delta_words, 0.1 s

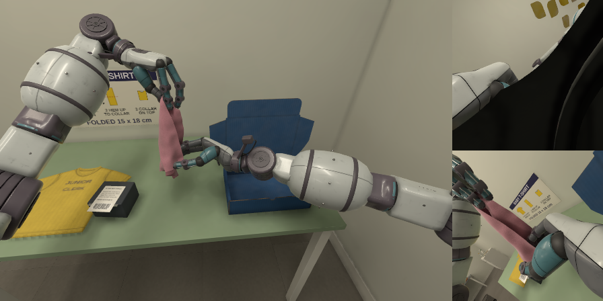R -145 362 472, -93 14 -33, -33 0 94, 31, tips 22 32 153, 30 84 155, 6 84 155. L -152 201 515, 38 90 -21, -88 42 22, 0, tips 13 -51 151, 30 -54 152, 6 -66 156. Base. Head -5 35. Camera 1381, 0 57 82, 100 0 0

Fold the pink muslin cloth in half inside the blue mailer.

R left 3 open 1t500500500i500499500m500500500 L right 0t512474490i498513493m501513493
